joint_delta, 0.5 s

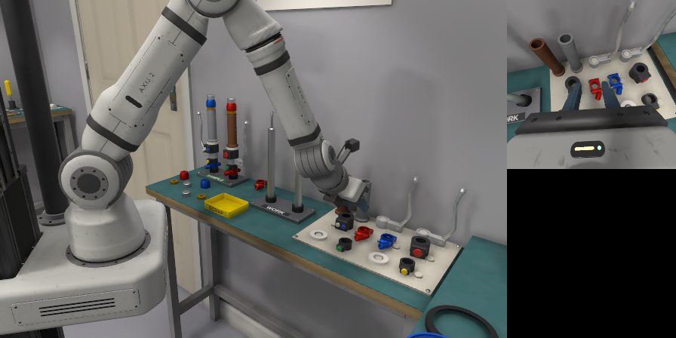R joints 5 30 124 -58 -28 29, 629 40 98, 64 35 -69, 49 -87 2, 38. Torso joints 419. Camera 223 -719 499, 18 92 -35, 98 -20 0

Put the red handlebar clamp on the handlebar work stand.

R529556437332458581500
